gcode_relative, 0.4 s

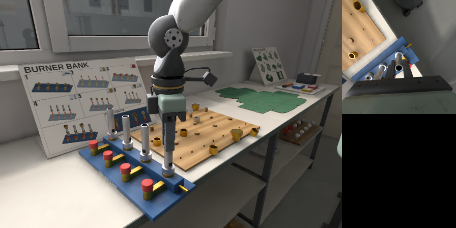R 504 -228 129, 0 0 -100, 16 99 0, 19. Base. Camera 655 157 358, -35 -86 -36, -93 37 1

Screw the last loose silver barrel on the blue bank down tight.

G91 G1 X0.0 Y-0.1 Z0.9 A0.0 B0.0 C-48.9 S0.4
